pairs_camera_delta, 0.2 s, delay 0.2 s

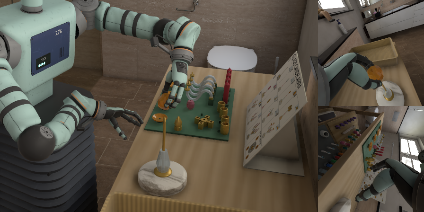R -90 79 1387, 71 70 -2, 48 -47 74, 79, tips 13 -7 104, 18 84 106, 3 86 105. L 22 -14 1154, -39 85 35, -29 -48 83, 36, tips 13 -12 104, 20 -60 105, 6 -60 105. Base. Camera 818, 2 -88 -48

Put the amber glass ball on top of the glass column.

R: position x=+0 y=+0 z=+0 grip=+1 thumb thumb_x=+0 thumb_y=-1 thumb_z=+0 index index_x=+0 index_y=+2 index_z=+0 middle middle_x=+0 middle_y=+0 middle_z=+0 | L: position x=-1 y=+12 z=+2 rotation rx=-0.6 ry=+0.1 rz=-0.2 grip=-15 thumb thumb_x=+1 thumb_y=-21 thumb_z=-4 index index_x=-2 index_y=+12 index_z=-3 middle middle_x=+0 middle_y=+10 middle_z=-3 | base forward=+0 left=+0 turn_left=+0.0
